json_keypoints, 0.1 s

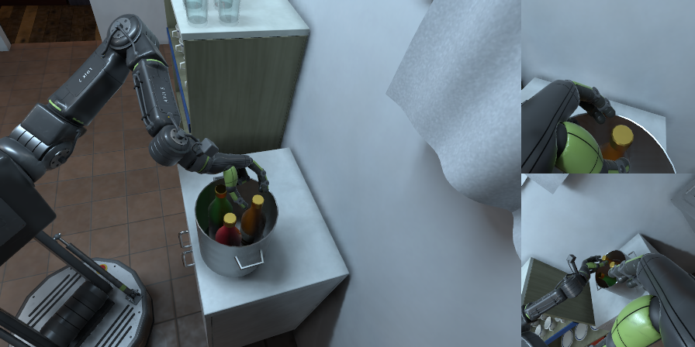R 345 -55 514, -43 87 -24, 89 36 -30, 96, tips 15 -12 123, 21 106 124, 4 106 125, -13 107 122, -28 104 102. L 514 376 235, 68 -16 -72, -22 -98 1, 51, tips 15 -14 124, 23 -80 126, 6 -80 126, -10 -40 62, -21 -39 58. Camera 654 2 817, -21 59 -78, 88 47 12
{"right": {"points": [396.6, -159.8, 542.7, 293.7, -75.8, 531.8, 396.4, -34.5, 497.1], "thumb": [14.9, -12.0, 123.1], "index": [21.1, 105.6, 124.2], "middle": [3.9, 106.3, 125.3], "ring": [-12.6, 106.7, 121.6], "little": [-28.2, 104.3, 102.2]}, "left": {"points": [432.5, 394.6, 320.9, 506.4, 340.9, 235.3, 521.8, 410.5, 234.6], "thumb": [15.1, -13.5, 124.3], "index": [23.5, -79.8, 125.5], "middle": [5.7, -79.9, 125.5], "ring": [-9.9, -40.4, 62.5], "little": [-21.4, -39.2, 58.1]}}

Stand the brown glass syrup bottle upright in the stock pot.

{"right": {"points": [396.2, -159.9, 542.8, 293.3, -75.9, 531.9, 396.0, -34.7, 497.3]}, "left": {"points": [425.1, 396.8, 349.2, 499.1, 343.3, 263.6, 514.3, 412.4, 262.9], "thumb": [15.3, -13.6, 124.4], "index": [23.5, -79.6, 125.6], "middle": [5.8, -79.6, 125.5], "ring": [-9.9, -40.4, 64.4], "little": [-21.4, -39.1, 59.7]}}
